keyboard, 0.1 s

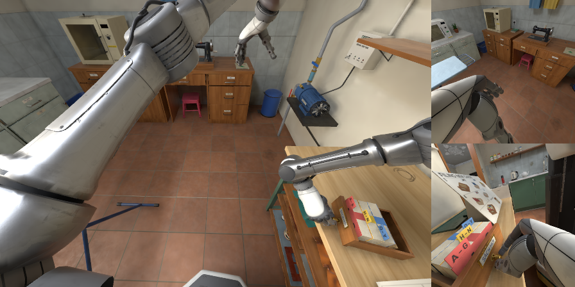R 420 584 213, 73 66 -19, -25 -1 -97, 4, tips 16 34 134, 18 59 135, 7 49 68, -11 47 60. L 157 168 651, 43 87 25, 82 -26 -51, 104, tips 9 10 133, 25 -112 135, 6 -113 135, -11 -113 131. Base. Camera 1389, 0 69 72, 100 0 0

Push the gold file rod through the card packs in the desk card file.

R> x4 thumb -1 1 0 index 1 -2 -1
